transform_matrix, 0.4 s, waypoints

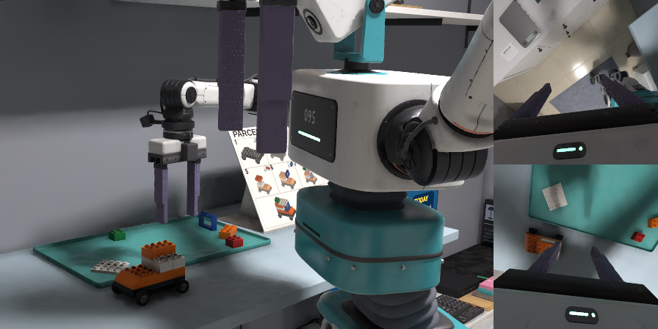R 305 -363 137, 0 0 -100, -82 -57 0, 78. L 372 426 428, 0 0 -100, 0 -100 0, 128. Base. Camera 536 1010 507, -26 -95 -18, -96 27 2
right matrix: 0.567 -0.824 0.004 0.305 -0.824 -0.567 -0.002 -0.363 0.004 -0.002 -1.000 0.137; gripper: 0.078
left matrix: 1.000 0.002 0.001 0.372 0.002 -1.000 -0.002 0.426 0.001 0.002 -1.000 0.428; gripper: 0.128
base: 0.000 0.000 0.000

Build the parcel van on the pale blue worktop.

right matrix: 0.741 -0.671 -0.001 0.219 -0.671 -0.741 -0.004 -0.481 0.001 0.004 -1.000 0.123
left matrix: 1.000 0.002 0.001 0.372 0.002 -1.000 -0.001 0.427 0.001 0.001 -1.000 0.428
